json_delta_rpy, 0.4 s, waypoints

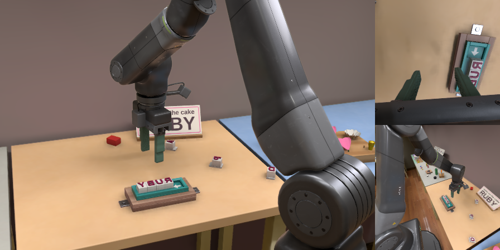R 523 174 84, 0 0 -100, -96 -27 0, 60. Base. Camera -435 397 587, 87 -28 -40, -30 -95 3

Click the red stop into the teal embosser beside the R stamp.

{"arm": {"position": {"x": 152.8, "y": 38.0, "z": -13.1}, "rotation": {"roll": 0.0, "pitch": -0.1, "yaw": 17.2}}, "base": {"forward": -0.1, "left": 0.0, "turn_left": 0.0}}
